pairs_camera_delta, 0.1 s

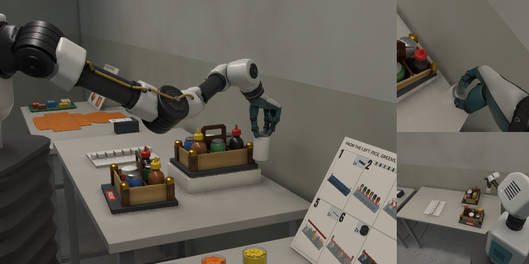R 197 0 1667, 3 97 22, 72 -17 67, 33, tips 15 21 124, 23 69 125, 7 69 125, -10 41 61, -20 36 59. Base. Camera 1431, -2 -97 -23

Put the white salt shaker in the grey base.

position x=-16 y=-59 z=-12 rotation rx=-0.1 ry=-1.5 rz=-0.3 grip=-15 thumb thumb_x=+1 thumb_y=+9 thumb_z=-1 index index_x=+0 index_y=-5 index_z=-1 middle middle_x=+0 middle_y=-4 middle_z=-2 ring ring_x=+0 ring_y=+0 ring_z=+0 little little_x=+1 little_y=-1 little_z=+0 | base forward=+0 left=+0 turn_left=+0.0
